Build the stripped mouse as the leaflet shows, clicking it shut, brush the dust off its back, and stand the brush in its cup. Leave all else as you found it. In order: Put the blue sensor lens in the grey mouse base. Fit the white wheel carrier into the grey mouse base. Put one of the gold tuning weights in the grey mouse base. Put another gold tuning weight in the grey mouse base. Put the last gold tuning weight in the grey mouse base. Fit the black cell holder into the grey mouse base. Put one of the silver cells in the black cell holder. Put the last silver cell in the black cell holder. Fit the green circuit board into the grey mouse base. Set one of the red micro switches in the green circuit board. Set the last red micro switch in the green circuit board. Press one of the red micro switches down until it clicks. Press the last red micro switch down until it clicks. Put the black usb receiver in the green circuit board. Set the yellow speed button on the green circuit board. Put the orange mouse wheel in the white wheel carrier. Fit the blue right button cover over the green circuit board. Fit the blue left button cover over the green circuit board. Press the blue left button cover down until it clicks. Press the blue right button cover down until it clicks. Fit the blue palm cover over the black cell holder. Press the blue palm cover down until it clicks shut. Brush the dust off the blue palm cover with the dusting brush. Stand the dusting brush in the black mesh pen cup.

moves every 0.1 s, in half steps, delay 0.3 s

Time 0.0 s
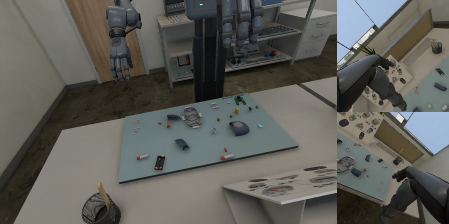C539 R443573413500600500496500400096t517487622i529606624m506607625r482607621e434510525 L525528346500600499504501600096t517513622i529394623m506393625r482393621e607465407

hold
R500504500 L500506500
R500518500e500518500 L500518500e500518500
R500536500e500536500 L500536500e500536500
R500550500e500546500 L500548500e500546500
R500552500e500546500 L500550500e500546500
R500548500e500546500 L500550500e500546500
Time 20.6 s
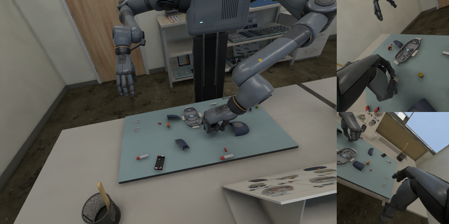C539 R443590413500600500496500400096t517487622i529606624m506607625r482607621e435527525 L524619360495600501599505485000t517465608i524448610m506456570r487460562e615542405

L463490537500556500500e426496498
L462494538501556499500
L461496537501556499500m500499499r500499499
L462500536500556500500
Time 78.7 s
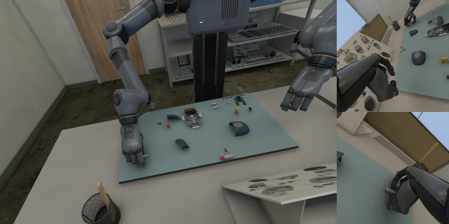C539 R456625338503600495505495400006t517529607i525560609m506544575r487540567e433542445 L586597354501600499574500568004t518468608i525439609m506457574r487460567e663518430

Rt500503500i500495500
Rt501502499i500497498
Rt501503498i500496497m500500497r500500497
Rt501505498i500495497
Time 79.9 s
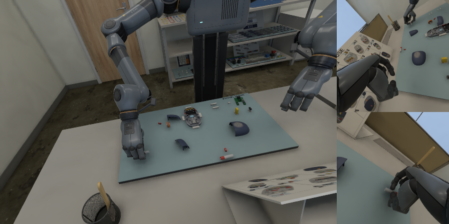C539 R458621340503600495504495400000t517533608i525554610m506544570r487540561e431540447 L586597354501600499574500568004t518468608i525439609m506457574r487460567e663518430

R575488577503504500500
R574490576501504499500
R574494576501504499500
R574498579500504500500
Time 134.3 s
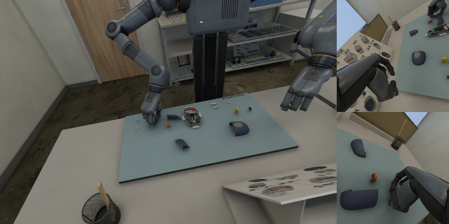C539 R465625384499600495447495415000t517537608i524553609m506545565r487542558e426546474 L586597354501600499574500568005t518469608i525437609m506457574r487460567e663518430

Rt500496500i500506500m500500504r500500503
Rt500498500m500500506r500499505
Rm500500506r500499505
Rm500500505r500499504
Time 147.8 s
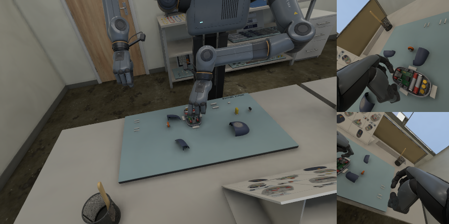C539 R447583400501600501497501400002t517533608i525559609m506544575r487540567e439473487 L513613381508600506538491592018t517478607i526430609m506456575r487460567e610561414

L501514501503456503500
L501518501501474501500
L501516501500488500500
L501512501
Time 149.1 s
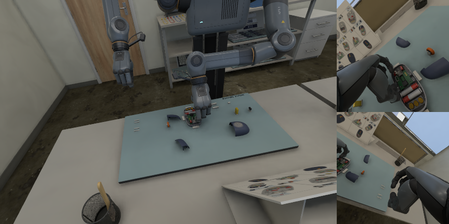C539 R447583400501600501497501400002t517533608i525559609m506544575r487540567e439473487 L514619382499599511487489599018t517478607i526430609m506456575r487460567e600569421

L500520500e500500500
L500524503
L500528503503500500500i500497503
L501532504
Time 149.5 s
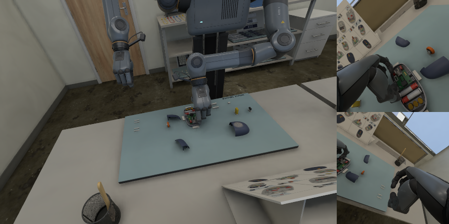C539 R447583400501600501497501400002t517533608i525559609m506544575r487540567e439473487 L514620382499599511487489599017t517478607i526431607m506456575r487460567e600570421

Li500495506
Li500494507
Li500493508
L501524507i500492509
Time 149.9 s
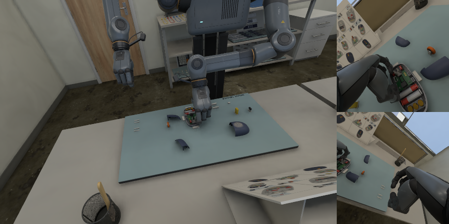C539 R447582400501600501497501400002t517533608i525559609m506544575r487540567e439473487 L514622381498600509487491599016t517478607i526433604m506456575r487460567e600570421

L501512507i500491510
L501500507
L501492504i500491509
L501488501i500491506
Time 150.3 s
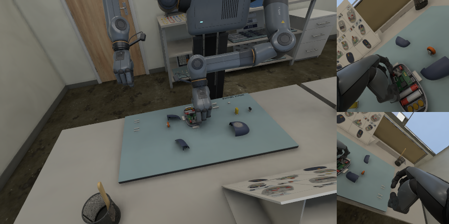C539 R447582400501600501497501400002t517533608i525559609m506544575r487540567e439473487 L514622381497600509487491599017t517478607i526433605m506456575r487460567e601570421

L501492499
Li500495501
Li500501498
L500500500i500503497
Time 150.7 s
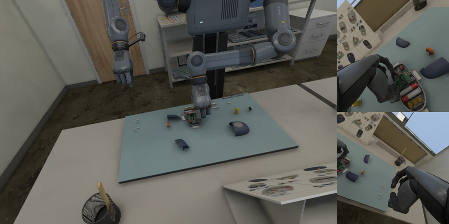C539 R447583400501600501497501400002t517533608i525559609m506544575r487540567e439473487 L513619382498599511487489599019t517478607i526427614m506456575r487460567e601570421

Li500504496
Li499504496
hold
L497494500500498500500i500502499
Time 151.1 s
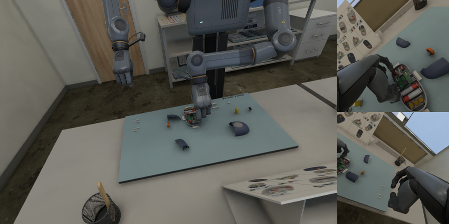C539 R447583400501600501497501400002t517533608i525559609m506544575r487540567e439473487 L514618382499599511487489599020t517478607i526426612m506456575r487460567e601569421

L492482500500494500500
L482478499500490500500
L467490499500482500500e453490499
L462502499499478499500
L470508499499482499500
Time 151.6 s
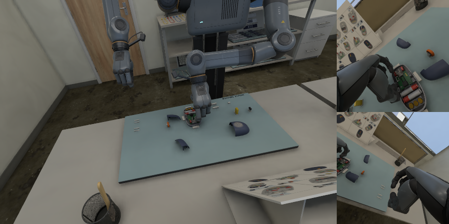C539 R447583400501600501497501400002t517533608i525559609m506544575r487540567e439473487 L513617382499599511485488598018t517478607i526430609m506456575r487460567e599569420

L483508500500488500500
L494506500
L499504499
L500504500
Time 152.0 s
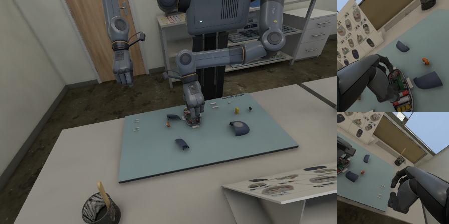C539 R447583400501600501497501400002t517533608i525559609m506544575r487540567e439473487 L506616381498599511472489595018t517478607i526430609m506456575r487460567e589567421

L500502500
hold
hold
L501506499
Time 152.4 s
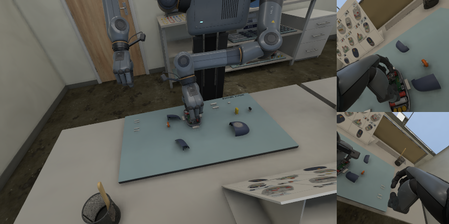C539 R447583400501600501497501400002t517533608i525559609m506544575r487540567e439473487 L505617381497599511470489595018t517478607i526430609m506456575r487460567e588568422

L501512499
L499512499
L499508499
L500510500
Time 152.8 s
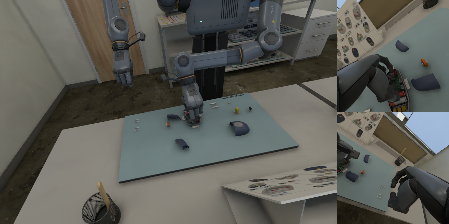C539 R447583400501600501497501400002t517533608i525559609m506544575r487540567e439473487 L505618381497599511470489595018t517478607i526430609m506456575r487460567e588568422

L501516501
L501520501501500499500
L501524501
L500528503
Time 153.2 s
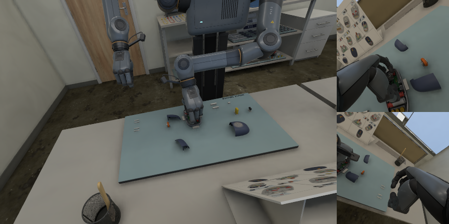C539 R447583400501600501497501400002t517533608i525559609m506544575r487540567e439473487 L505620381497599511470489595018t517478607i526430609m506456575r487460567e588568422

L501530504i500496504
hold
Li500494507
Li500493507
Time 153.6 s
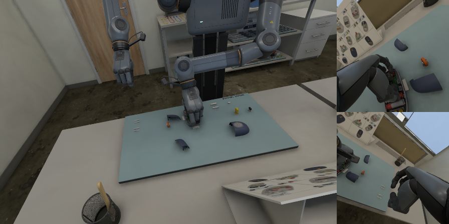C539 R447582400501600501497501400002t517533608i525559609m506544575r487540567e439473487 L505621380497600509470490595017t517478607i526433605m506456575r487460567e587568423

Li500493508
L501514504i500492509
L501500504i500491509
L503492503i500491508
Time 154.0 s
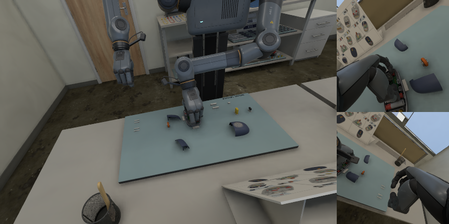C539 R447582400501600501497501400002t517533608i525559609m506544575r487540567e439473487 L505622380497600508470491595017t517478607i526433605m506456575r487460567e587568423

L501488501
L501490499i500493503
Li500498500
Li500502498
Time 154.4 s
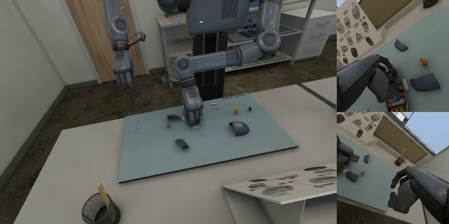C539 R447583400501600501497501400002t517533608i525559609m506544575r487540567e439473487 L505620381497599510470490595018t517478607i526430611m506456575r487460567e587568422

L501500501i499505496
Li499505496
hold
hold
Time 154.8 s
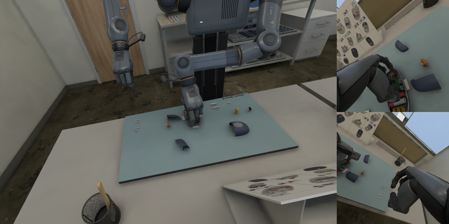C539 R447583400501600501497501400002t517533608i525559609m506544575r487540567e439473487 L505618381498599511470489595021t517478607i526425613m506456575r487460567e587568422

L506482500t500497500i499506499e507494490
L516464501499500501500
L544462504496500504500
L578470507494500506500t500497500i500502500
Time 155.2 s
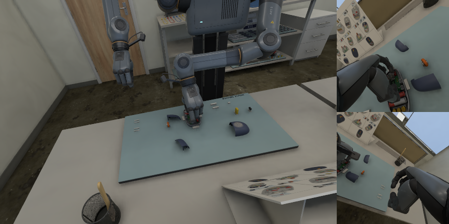C539 R447583400501600501497501400002t517533608i525559609m506544575r487540567e439473487 L505618381498599511470488595019t517478607i526429609m506456575r487460567e587568422

L599482508493498507500
L603490509493498507500t500497500e610512513
L603498509493498507500t500500499i500502499e613506519
L603502509492498506500t501496498i500506497m500500498r500499498e612502529
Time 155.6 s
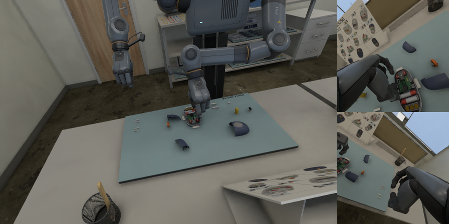C539 R447583400501600501497501400002t517533608i525559609m506544575r487540567e439473487 L514611382495600508470490595013t517475607i526435609m506456575r487460567e598569421

L603506509492498506500t500501500i500501500m500499500r500499500e611498539
L603510509493500507500t501496499i500503499m500500498r500500499e609488546
L603514509493500507500t500501501i501496502m500500501r500500501e608482553
L603516509493498507500e604474557
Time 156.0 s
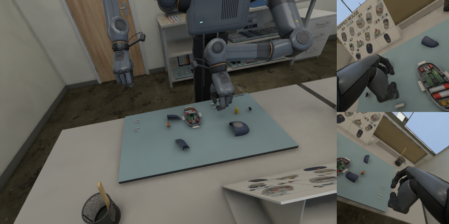C539 R447583399501600501497501400002t517533608i525559609m506544575r487540567e439473487 L536610384489599502469495595009t517472607i525437608m506456575r487460566e622572426

L595522509493498507500r500500501e591468559
L583528507493498504500e574466556
L558530504
L531528503499500501500
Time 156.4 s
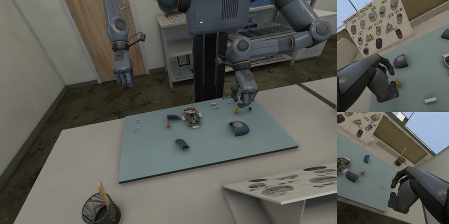C539 R447583400501600501497501400002t517533608i525559609m506544575r487540567e439473487 L558613386484599496469498595008t518471607i525436609m506456574r487459566e645568437

L511520500499500501500
L503512500
L500506500
hold
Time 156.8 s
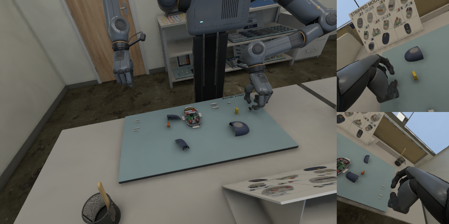C539 R447583400501600501497501400002t517533608i525559609m506544575r487540567e439473487 L571618387481598493469501595010t518472607i526435609m506456575r487459567e657563446

hold
hold
L499506499
L499510499
L499510501
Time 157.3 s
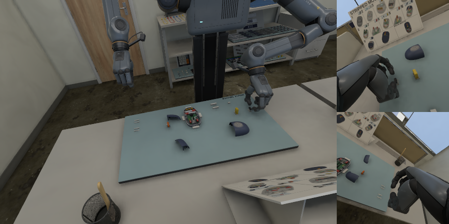C539 R447583400501600501497501400002t517533608i525559609m506544575r487540567e439473487 L571620387481598492469501595010t518472607i526435609m506456575r487459567e657563447

L499506501
hold
hold
hold
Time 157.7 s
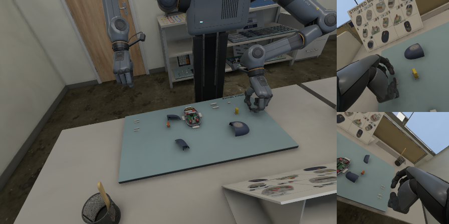C539 R447583400501600501497501400002t517533608i525559609m506544575r487540567e439473487 L571622387481598492469501595010t518472607i526435609m506456575r487459567e656564447

Lt500496501i500505500
hold
Lt500496500i500505500
Li500505500
Li500505500
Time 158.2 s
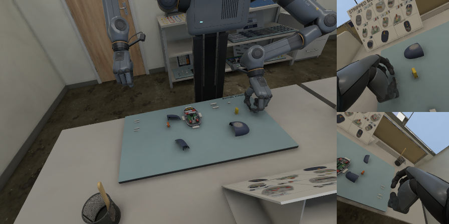C539 R447583400501600501497501400002t517533608i525559609m506544575r487540567e439473487 L571622387481598492469501595007t518470608i525437609m506456575r487459567e656564447

Lt500498500i500505500
Lt500501500i500501499
Lt500498499i500502498m500500498r500500498
L500498500m500500497r500500497
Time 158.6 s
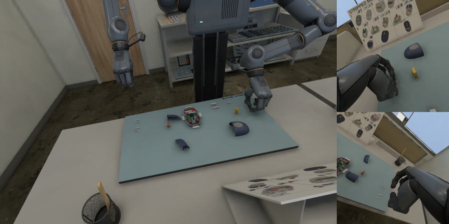C539 R447583400501600501497501400002t517533608i525559609m506544575r487540567e439473487 L571622387481598492469501595002t518468607i525443609m506456575r487459567e656564447

L500490500t501496498i500504498
L493478499m500500497r500500497
L482466499m500500497r500500497
L459462496m500500497e472512469
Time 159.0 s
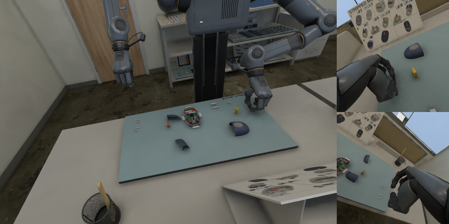C539 R447583400501600501497501400002t517533608i525559609m506544575r487540567e439473487 L571622387481598493469501595002t517468607i525443609m506456573r487459564e656564447

L431462493m500500497r500500497e447524454
L409468489m500500497e423534447
L401474489e411534448
L397482491m500500497r500499498e402528451
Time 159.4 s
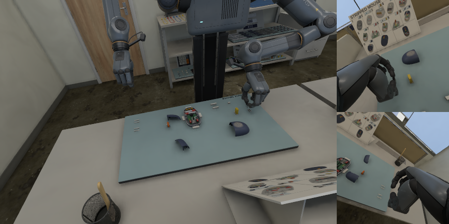C539 R447583400501600501497501400002t517533608i525559609m506544575r487540567e439473487 L565615386481598492469501595002t517468607i525444609m506456569r487459561e654565444

L395488492e399520457
L394494491e399514462
L394500491e398510470
L398508492e404504478
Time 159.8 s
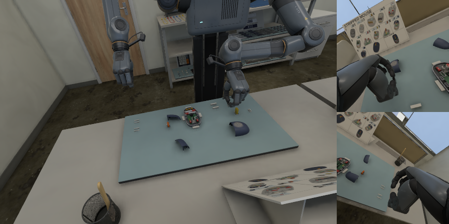C539 R447583400501600501497501400002t517533608i525559609m506544575r487540567e439473487 L543610384481598493468501595002t517468607i525444609m506456566r487459559e635571433

L405518491e411500485
L428526493e433500493
L459530496e462502502
L484526499500500503500e487504504
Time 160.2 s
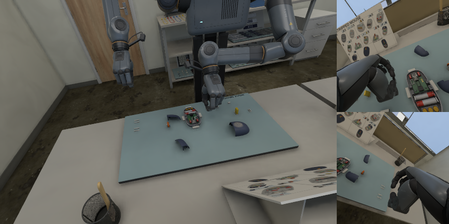C539 R447583400501600501497501400002t517533608i525559609m506544575r487540567e439473487 L521611382482598493469501595002t517468607i525444609m506456565r487458558e613574426

L497518500
L500510500
hold
hold
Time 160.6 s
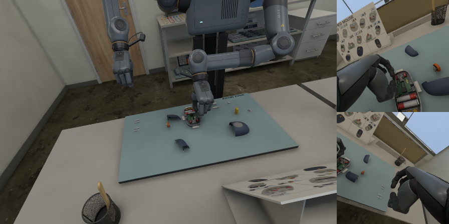C539 R447583400501600501497501400002t517533608i525559609m506544575r487540567e439473487 L513616381481598493468501595002t517468607i525444609m506456565r487458558e603574425

hold
hold
L500500500501502496500
L497502500501506493500
L497502500501504496500
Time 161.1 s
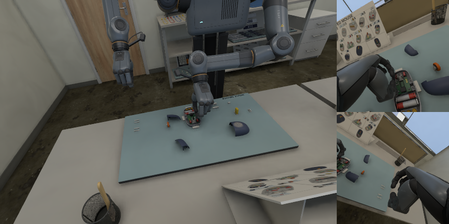C539 R447583400501600501497501400002t517533608i525559609m506544575r487540567e439473487 L513617381481598493468501595002t517468607i525444609m506456565r487458558e603574425

hold
L501502501
L501504501
L500504500
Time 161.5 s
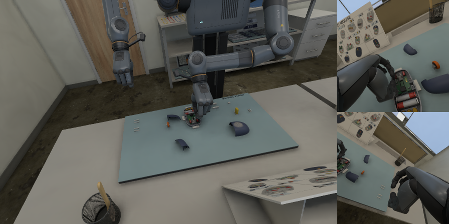C539 R447583400501600501497501400002t517533608i525559609m506544575r487540567e439473487 L512618381483598494471501596002t517468607i525444609m506456565r487458558e602573425

L500504500
hold
hold
L500500500
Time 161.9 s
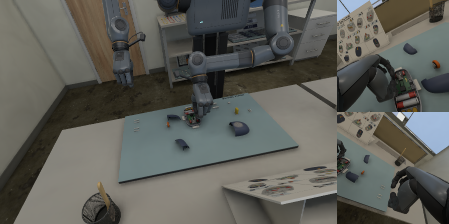C539 R447583400501600501497501400002t517533608i525559609m506544575r487540567e439473487 L512618381483598494471501596002t517468607i525444609m506456565r487458558e602574425

hold
hold
L500500500
L500502500
L500502500501500499500
L500502500
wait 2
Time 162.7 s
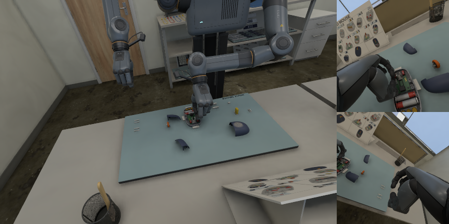C539 R447583400501600501497501400002t517533608i525559609m506544575r487540567e439473487 L512619381483598494471501596002t517468607i525444609m506456565r487458558e602574425

hold
hold
hold
hold
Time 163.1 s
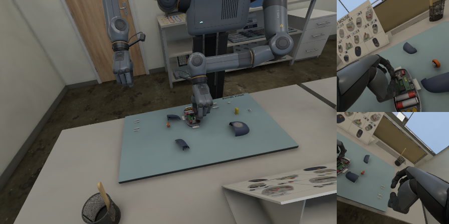C539 R447583400501600501497501400002t517533608i525559609m506544575r487540567e439473487 L512619381484599495471500596002t517468607i525444609m506456565r487458558e602574425

hold
hold
hold
hold
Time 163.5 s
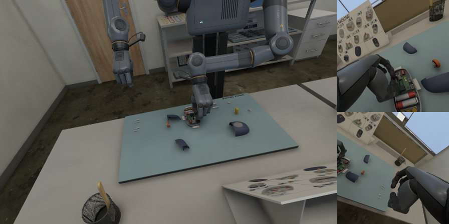C539 R447583400501600501497501400002t517533608i525559609m506544575r487540567e439473487 L512619381484599495471500596002t517468607i525444609m506456565r487458558e602574425

hold
hold
hold
hold
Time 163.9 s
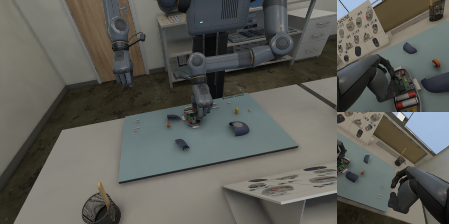C539 R447583400501600501497501400002t517533608i525559609m506544575r487540567e439473487 L512619381484599495471500596002t517468607i525444609m506456565r487458558e602574425

hold
hold
hold
hold
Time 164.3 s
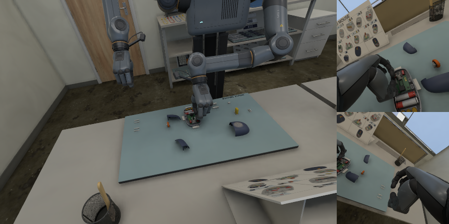C539 R447583400501600501497501400002t517533608i525559609m506544575r487540567e439473487 L512619381484599495471500596002t517468607i525444609m506456565r487458558e602574425

hold
hold
hold
hold
